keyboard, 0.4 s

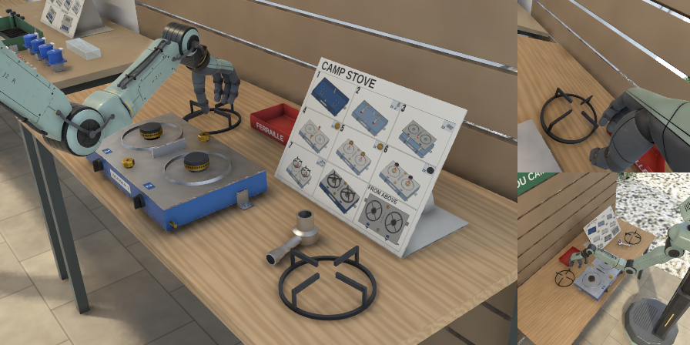R -162 629 1579, -2 99 13, 53 -10 84, 44, tips 19 25 149, 27 88 150, 5 88 150, -16 89 146. Base. Camera 1558, -3 47 88, 100 6 0

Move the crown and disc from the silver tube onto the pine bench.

> a8 r14 s96 k2 q2 l1 z30 thumb 0 -11 0 index 0 11 0 middle 0 12 0 ring 0 11 0
